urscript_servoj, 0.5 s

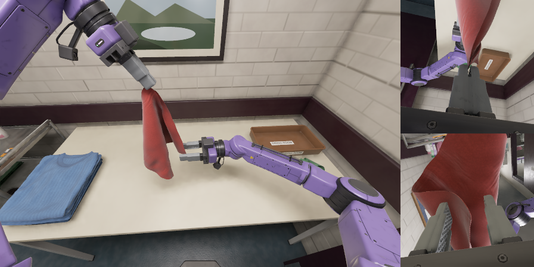R joints 68 40 100 99 -8 -42 -79, 482 65 270, -7 100 -4, -100 -7 0, 44. L joints 124 40 99 77 -5 -124 11, 481 129 541, 3 -50 -87, 100 7 0, 2. Torso joints 749. Base. Head 0 43. Camera 133 0 691, 73 0 -68, 0 -100 0
servoj([1.1822, 0.6959, 1.7445, 1.7266, -0.1354, -0.7343, -1.3795]) # right
rq_move(134) # right
servoj([2.1627, 0.6945, 1.7263, 1.3448, -0.0946, -2.1709, 0.1978]) # left
rq_move(250) # left
set_torso([0.749])
set_base([0.000, 0.000, 0.0000])
set_head([0.0011, 0.7522])

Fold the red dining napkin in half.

servoj([1.1826, 0.6946, 1.7440, 1.7250, -0.1354, -0.7341, -1.3796]) # right
rq_move(255) # right
rq_move(255) # left
set_base([0.000, 0.000, 0.0004])
set_head([-0.0019, 0.7533])
